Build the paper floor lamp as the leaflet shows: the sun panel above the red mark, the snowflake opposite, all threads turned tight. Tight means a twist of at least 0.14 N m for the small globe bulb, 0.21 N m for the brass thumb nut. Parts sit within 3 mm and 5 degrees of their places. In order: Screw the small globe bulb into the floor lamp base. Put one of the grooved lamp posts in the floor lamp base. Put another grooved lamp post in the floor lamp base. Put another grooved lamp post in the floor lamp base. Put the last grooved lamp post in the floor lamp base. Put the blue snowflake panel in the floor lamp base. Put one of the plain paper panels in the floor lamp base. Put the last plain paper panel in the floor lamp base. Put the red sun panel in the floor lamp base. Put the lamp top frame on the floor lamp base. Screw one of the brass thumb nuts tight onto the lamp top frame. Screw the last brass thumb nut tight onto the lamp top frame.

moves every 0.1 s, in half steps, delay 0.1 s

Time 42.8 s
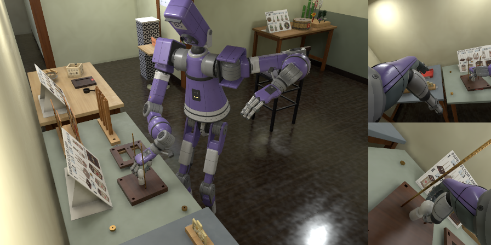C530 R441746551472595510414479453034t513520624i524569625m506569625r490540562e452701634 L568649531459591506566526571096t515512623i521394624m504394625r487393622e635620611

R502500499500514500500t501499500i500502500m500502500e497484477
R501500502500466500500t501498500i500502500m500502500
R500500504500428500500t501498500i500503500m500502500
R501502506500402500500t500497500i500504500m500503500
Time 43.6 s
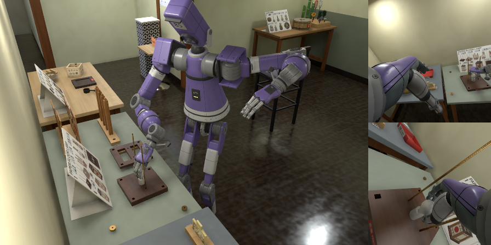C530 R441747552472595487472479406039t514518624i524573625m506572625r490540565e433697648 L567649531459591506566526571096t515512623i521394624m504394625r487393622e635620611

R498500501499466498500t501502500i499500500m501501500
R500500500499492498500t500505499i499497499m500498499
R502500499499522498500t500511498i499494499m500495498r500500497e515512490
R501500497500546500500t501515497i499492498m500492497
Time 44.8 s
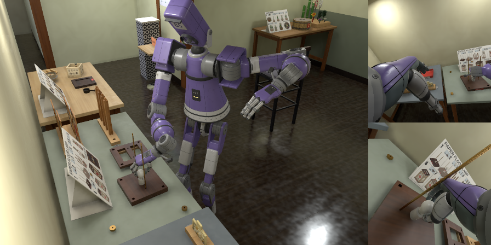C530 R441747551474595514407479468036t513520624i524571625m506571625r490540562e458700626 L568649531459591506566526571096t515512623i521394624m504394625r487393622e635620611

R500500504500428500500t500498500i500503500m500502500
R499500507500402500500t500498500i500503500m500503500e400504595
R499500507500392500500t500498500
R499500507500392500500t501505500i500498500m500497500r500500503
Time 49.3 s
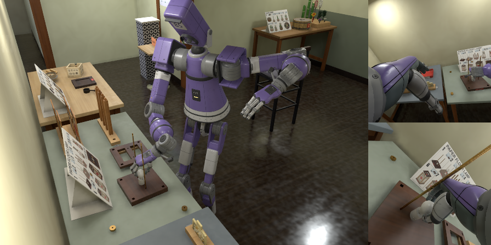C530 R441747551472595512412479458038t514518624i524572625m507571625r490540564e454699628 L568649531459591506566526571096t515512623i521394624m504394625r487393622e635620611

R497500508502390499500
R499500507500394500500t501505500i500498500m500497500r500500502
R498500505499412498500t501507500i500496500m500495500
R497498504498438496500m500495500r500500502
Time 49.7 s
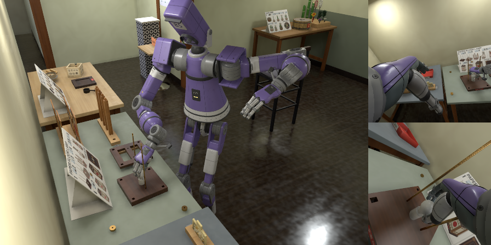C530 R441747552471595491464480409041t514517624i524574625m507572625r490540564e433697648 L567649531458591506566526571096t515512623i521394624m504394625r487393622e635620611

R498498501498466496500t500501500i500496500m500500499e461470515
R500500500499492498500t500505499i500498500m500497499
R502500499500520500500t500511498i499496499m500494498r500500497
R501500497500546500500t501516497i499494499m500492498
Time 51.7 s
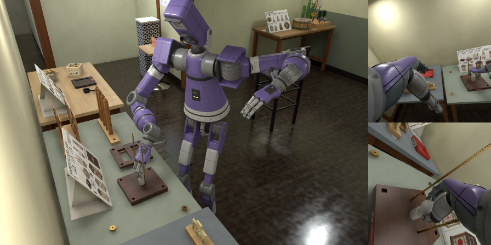C530 R441747552474595483487480403036t515520625i523572625m507571626r490540565e426693652 L567649531459591506566526571096t515512623i521394624m504394625r487393622e635620611

Rt500510498i500496499m499494498r500500498
Rt500516496i499494498m499492497r500500497
Ri499493498
Rt500516497i499493499m500492498r500500497
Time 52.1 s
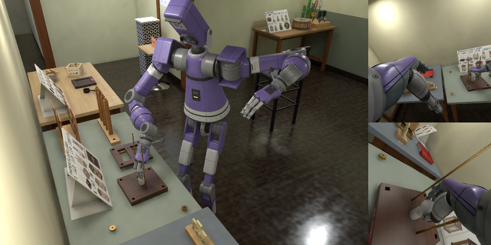C530 R441747552476595482492479402034t515522624i523572625m506570625r490540563e425692653 L567649531459591506566526571096t515512623i521394624m504394625r487393622e635620611

Rt500515497r500500497
hold
R500500500500504500500r500500497
R502500499500522500500
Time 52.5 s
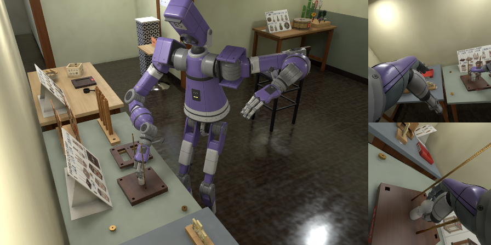C530 R441747552476595482492479403034t515522625i523571625m506570626r490540560e425692653 L567649531459591506566526571096t515512623i521394624m504394625r487393622e635620611

R501498497501546502500e544528476
R502500495501576502500m500492497r500501498
R501500493501598502500
R501500493500608500500e615528407
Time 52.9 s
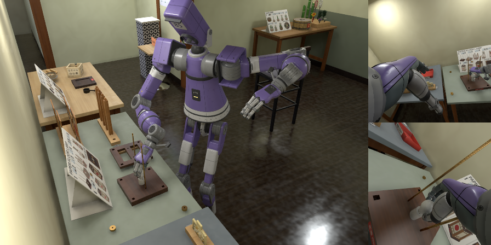C530 R441747552471595493453479414034t515521625i524571625m506569625r490541558e434698648 L567649531459591506566526571096t515512623i521394624m504394625r487393622e635620611

R499500494501606502500t501512497i500496499m500495498
R500498496501590502500t501504500i500499500m500498500
R501498497501562502500t501500500i500501500m500501500r500500501e551478428
R502498499501512502500t501499500i500502500m500501500e493486477
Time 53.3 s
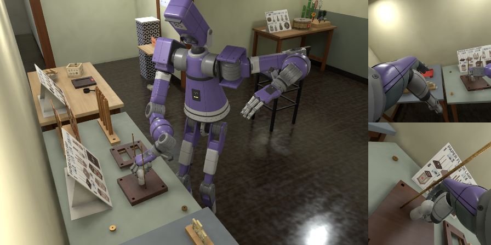C530 R441747551473595513409480465035t514520625i524571625m506570626r490542557e456700629 L568649531459591506566526571096t515512623i521394624m504394625r487393622e635620611

R500500500501466502500t501498500i500502500m500502500
R500500504500426500500t500498500i500503500m500502500
R501500506501402497500t499496500i500504500m500504500
R500502509502390499500i500503500
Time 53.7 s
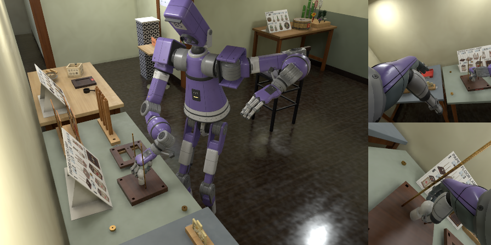C530 R441747551470595505425479437040t515518625i524574625m506573626r490542558e449700633 L568649531459591506566526571096t515512623i521394624m504394625r487393622e635620611

R499500507500394500500t500505500i500497500m500496500r500499508
R499500507499414498500t501507500
R499498503498438496500i500495500
R498500501498464496500t500506499i499500500m500499499
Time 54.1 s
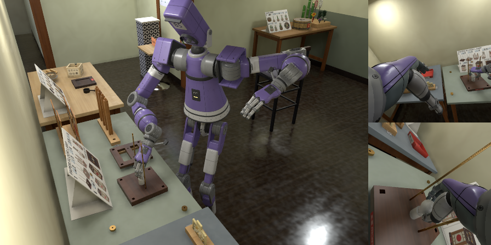C530 R441747552473595485483480404036t515521625i524573625m506571626r490540565e428695650 L567649531459591506566526571096t515512623i521394624m504394625r487393622e635620611

R500500500499492498500i500498500m500497499
R502500499500520500500t500511498i499496499m500495498r500500498e515510490
R503500496500546500500t500515497i500492499m500491498r500500497
R502500495500576500500t501515497
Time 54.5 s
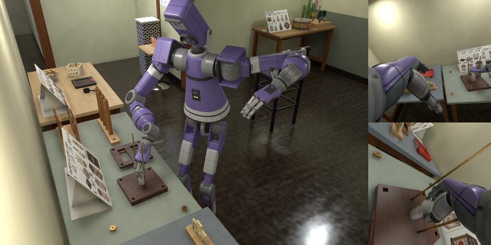C530 R441747552473595486476479405034t514522625i524572625m506571625r490541564e429694650 L567649531459591506566526571096t515512623i521394624m504394625r487393622e635620611

R501500493500598500500t502516497r500500497e604544430
R500500491501608502500r500500497
R498500492501608502500t502512497i499496499m500494498r500500498
R500500496501588502500t501505500i500499500m500499500r500500501
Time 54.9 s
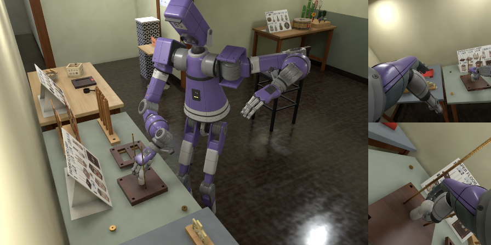C530 R441747551471595508418480447034t513521625i524570625m506569625r490541561e451701633 L568649531459591506566526571096t515512623i521394624m504394625r487393622e635620611

R501500497501562502500t501500500i500501500m500501500r500500502
R502500499501512502500t500499500i500502500m500502500
R501500502500466500500t501499500i500503500m500502500e464508531
R500500504500426500500t501498500i500503500m500502500
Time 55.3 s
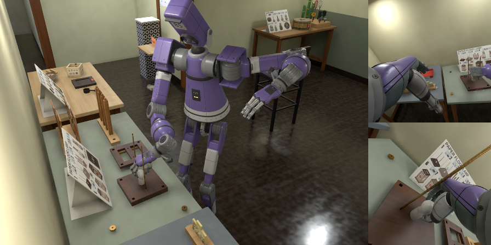C530 R441747551473595513410479463037t514520625i524572625m506572626r490541563e458699626 L568649531459591506566526571096t515512623i521394624m504394625r487393622e635620611

R498500505500402500500t501496500i500504500m500505500r500500501
R499502507500394500500m500504500r500500502e385482593
R499500507499396498500t501506500i499496500m500495500r500500503
R499500507501412497500m500494500
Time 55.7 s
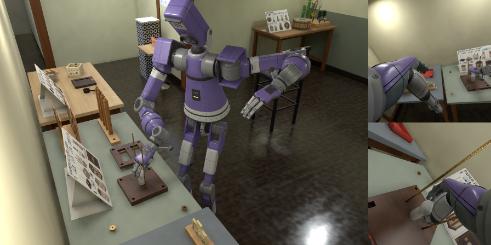C530 R441747552471595490463479409043t515517625i524575625m506575626r490541565e433697648 L567649531459591506566526571096t515512623i521394624m504394625r487393622e635620611

R497496504499436498500m500494500
R498498501499466498500t500502499i500499500m500498499
R500500500499490498500t500507498i500497499m500496498r500500499
R501500497499520498500t500513497i500494499m500494498r500500497
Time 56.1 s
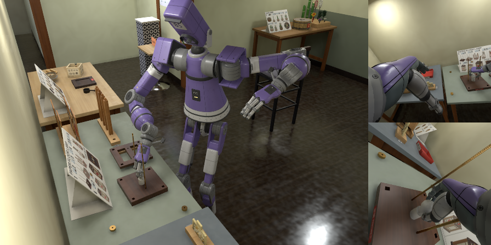C530 R441747552475595482491479403035t516521625i524572626m506571626r490541566e425692652 L567649531459591506566526571096t515512623i521394624m504394625r487393622e635620611

R501500497500546500500t500516496i499493498m500492497e543528479
R502500495500576500500r500500497
R501500493500598500500t501515497r500500497
R498498492501610502500m500493498e616528409
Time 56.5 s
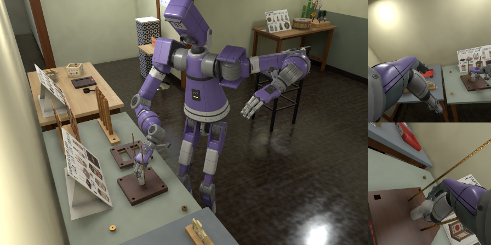C530 R441748552471596493453480414033t515522624i523571625m506570625r490541562e434697648 L567649531459591506566526571096t515512623i521394624m504394625r487393622e635620611

R498498492501606502500t501512498i500496500m500495499e608502397
R499498494501588502500t501504499i500499500m500498500r500500501e587488410
R501498497501560502500t501500500i500501500m500501500
R502498499501514502500t501499500i500502500m500501500
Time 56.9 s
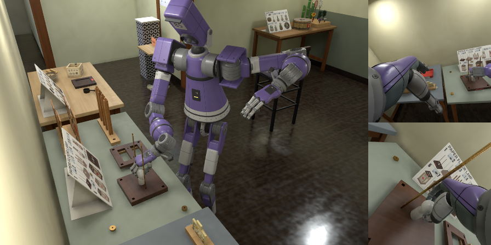C530 R441748551474596514408480467035t514521624i524571625m506571625r490541561e458699626 L567649531459591506566526571096t515512623i521394624m504394625r487393622e635620611

R501498502501468502500t501498500i500502500m500502500r500500501
R500500504500428500500t500498500i500503500m500502500
R498500505500402500500t500497500m500503500e396502596
R499500507500390500500i500501500
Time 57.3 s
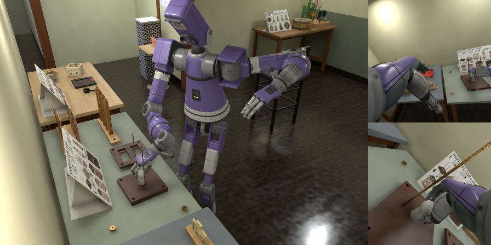C530 R441747551470595505425480437040t515519624i524574625m506573625r490541562e452701634 L568649531459591506566526571096t515512623i521394624m504394625r487393622e635620611

R499500507499394498500t500504500i500498500m500497500r500500504
R499502507499414498500t500506500i500496500m500495500e408454557
R497500504499438498500m500495500
R496498502499466498500t500502500i500496500m500499500r500500501
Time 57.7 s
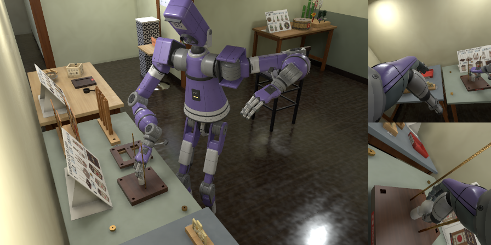C530 R441747552474595483488479403036t515521625i524572625m506572626r490541566e426693652 L567649531459591506566526571096t515512623i521394624m504394625r487393622e635620611

Rt500504499i500499500m500498499
Rt500510498i499497499m500496498r500500498
Rt501515497i499495499m500493498r500500497
Ri499494499m500493498
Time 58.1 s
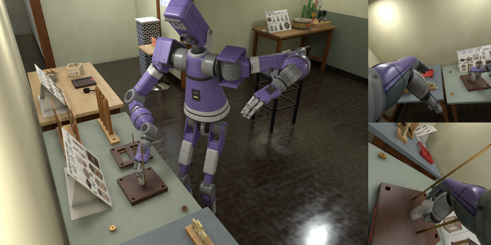C530 R441747552476595482492479403034t515522624i523572625m506571625r490541564e425692653 L567649531459591506566526571096t515512623i521394624m504394625r487393622e635620611

Rt500515497i500493499m500492498r500500497
Rr500500497
hold
R500500500500502500500i499494499m500493498r500500497
R502500499500520500500
R501498497502546499500
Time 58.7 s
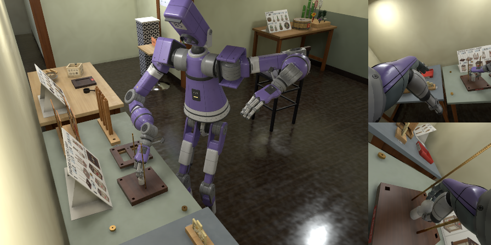C530 R441747552475595483486479403034t515522624i524572625m506571625r490541559e426693652 L567649531459591506566526571096t515512623i521394624m504394625r487393622e635620611

R502500495500574500500r500501497e576542455
R501500493500596500500
R500498491501608502500
R501498493501606502500t504511498i499496499m500496499e612506397
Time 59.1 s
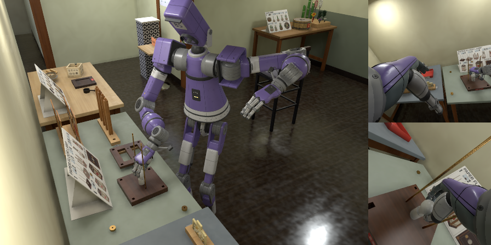C530 R441748552471596499437480425033t511522624i524571625m506569625r490542557e440700644 L568649531459591505566526571096t515512623i521394624m504394625r487393622e635620611

R504496491501588502500t504503500i500499500m500499500r500500501
R505496493501562502500t503498500i500501500m500503501
R504496496501512502500t503497500i500502500m500505501
R502498499500464500500t502497500i500502500m500505500
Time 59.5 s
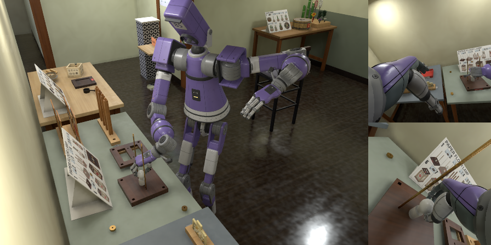C530 R441747552474595515407480469034t511521624i524572625m506569625r490542557e458699626 L568649531459591506566526571096t515512623i521394624m504394625r487393622e635620611

R499500503500426500500t501498500i500502500m500504500e426516575
R499500507500402500500t500496500i500504500m500505500
R500502509500390500500t500497500i500502500e382482599
R501500506499392498500t503504500i500497500m500497500r500499509e383458583
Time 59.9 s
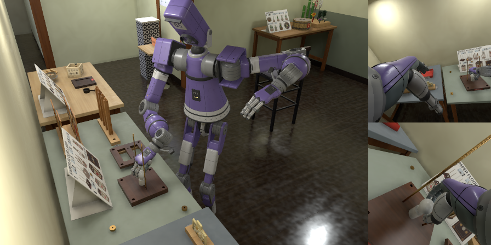C530 R441747552469595496447479418044t512517624i524576625m506576625r490542558e440700644 L567649531458591506566526571096t515512623i521394624m504394625r487393622e635620611

R499500507499410498500t503506500m500495500
R500500504498436496500i500495500m500495500r500499507
R502500504500466496500t501505500i499500500m500495500
R502500504501488497500m500500499
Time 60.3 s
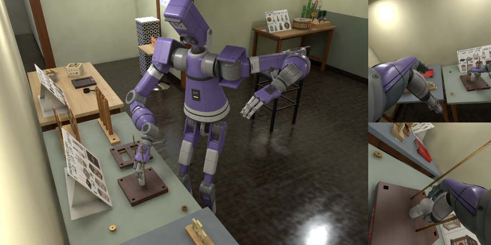C530 R441747552475595482490479403036t515522624i524575626m506572626r490540566e426693652 L567649531459591506566526571096t515512623i521394624m504394625r487393622e635620611

Rt500504500m500500499
Rt500502500i500496500m500497499
Rt501506499i500493499m500493499r500500498
Rt501511497i500490498m500490497r500500497
Rt501512497i499490498
Rm500491497r500500497
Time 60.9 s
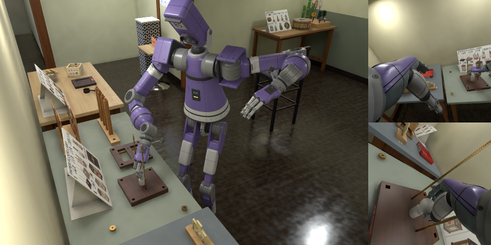C530 R441747552476595482492479402033t515525624i524575625m506571625r490540564e425692653 L567649531459591506566526571096t515512623i521394624m504394625r487393622e635620611

R503502501500502500500m500492498r500500497
R506502499500512500500
R509504496500526500500i499492499r500500497
R509504496500540500500
R509502496500550500500t505513497r500501497e554532469
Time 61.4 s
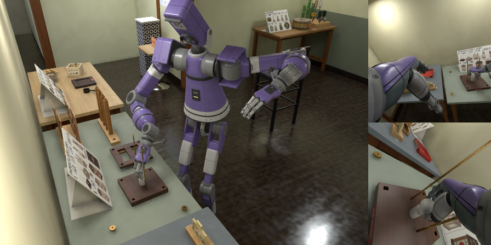C530 R441747551474595484483479404033t512524624i524574625m506570625r490540560e428694652 L567649531459591506566526571096t515512623i521394624m504394625r487393622e635620611

R507502496500554500500e557526463
R506502495500556500500t509513497i499495499r500501498e562524458
R506500495500556500500
R506500495500556500500t510514497r500501499
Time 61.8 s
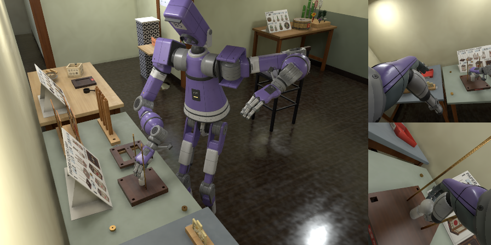C530 R441748551470595494449479417032t510524624i524573625m506570625r490541557e439700645 L567649531459591505566526571096t515512623i521394624m504394625r487393622e635620611

R505500493500556500500
R505498493500556500500
R505498493500546500500t509512497i499494499m500497499r500501499
R504498494500532500500t505508498i499495499m500501500
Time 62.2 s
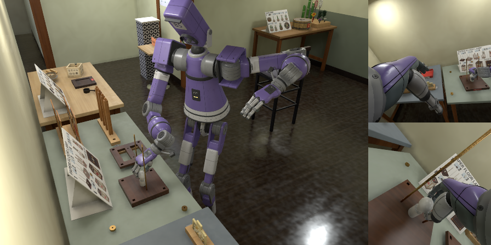C530 R442748551471595507420479444027t514527623i524573625m506565624r490542556e452702634 L567649531459591505566526571096t515512623i521394624m504394625r487393622e635620611

R502496495500518500500t500501500i500498500
Rt498497500i500501500r500499501
Rt498497500i501502500m500502500r500499501
Rt499497500i500503500m500503500
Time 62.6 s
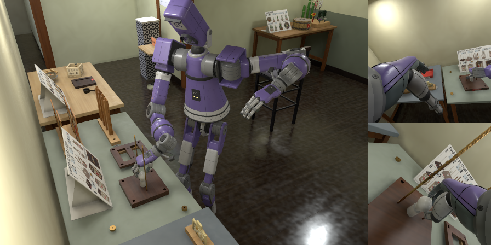C530 R442748551472595511412480457028t513526623i523573625m506565624r490542556e457701629 L567649531459591506566526571096t515512623i521394624m504394625r487393622e635620611

Rt500497500i500504500m500504500
Rt500496500i500504500m500505500
Ri500502500
Rt501496501i500499500m500505501r500499503
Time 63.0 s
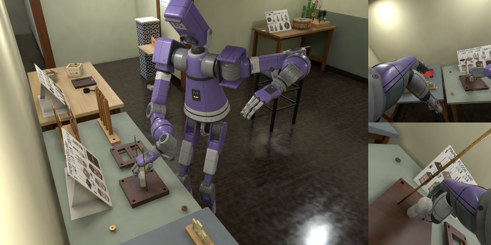C530 R442747551472595511412479457037t512522623i524578625m506570624r490542557e457701629 L567649531459591506566526571096t515512623i521394624m504394625r487393622e635620611

R500502500500498500500t502496501m500505501r500499505
R501500502500484500500m500504501r500499505
R499500503500466500500r500499506e461504533
R497500504500448500500t501499500
